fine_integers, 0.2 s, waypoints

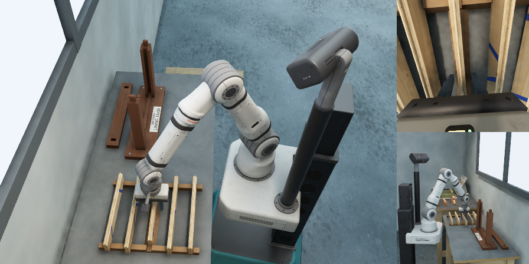R 391 278 34, 0 -1 -100, 98 18 0, 42. Base. Camera 109 902 1242, 13 -63 -76, -98 -21 1
39071,27816,3375,20077,24149,-91,4215,0,0,0

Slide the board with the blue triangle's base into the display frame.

39078,27821,3364,20078,24149,-91,215,9,0,-1
